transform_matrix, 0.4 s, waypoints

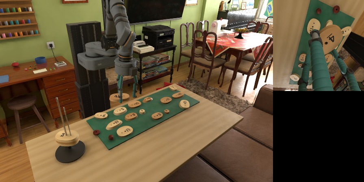R 546 -76 1054, -6 -3 -100, -45 -89 5, 81. Base. Camera 1218 -492 1526, -70 51 -49, 59 81 -1
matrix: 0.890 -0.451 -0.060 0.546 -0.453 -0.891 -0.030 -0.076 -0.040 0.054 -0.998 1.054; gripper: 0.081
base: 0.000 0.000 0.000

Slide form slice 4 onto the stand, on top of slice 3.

matrix: 0.830 -0.554 -0.066 0.526 -0.556 -0.831 -0.003 -0.205 -0.054 0.039 -0.998 1.115; gripper: 0.073
